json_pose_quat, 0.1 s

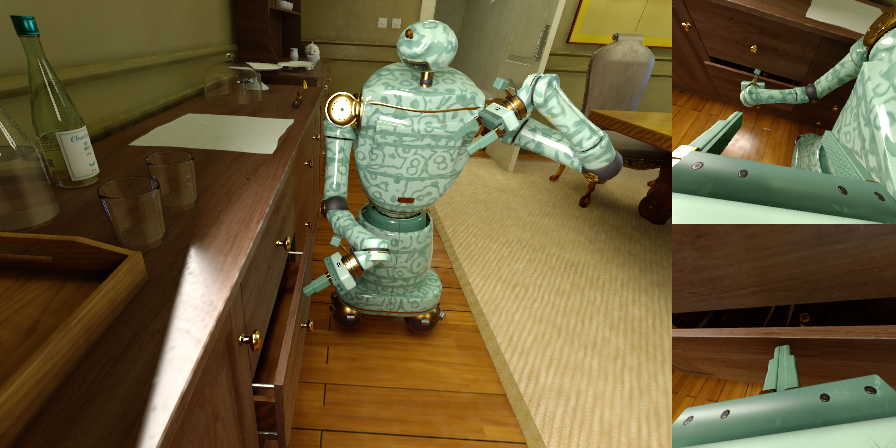R 572 -301 216, 26 -83 -49, -96 -29 -2, 0. L 379 84 585, 5 -77 -64, -100 -6 -1, 110. Camera 1293 -225 833, -87 -1 -49, -4 100 4
{"right": {"position": [0.572, -0.301, 0.216], "rotation": [0.294, 0.691, -0.519, 0.408], "gripper": 0.000}, "left": {"position": [0.379, 0.084, 0.585], "rotation": [0.288, 0.658, -0.622, 0.312], "gripper": 0.110}}

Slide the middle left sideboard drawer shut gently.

{"right": {"position": [0.568, -0.329, 0.216], "rotation": [0.325, 0.658, -0.550, 0.399]}, "left": {"position": [0.378, 0.084, 0.585], "rotation": [0.287, 0.658, -0.622, 0.312]}}
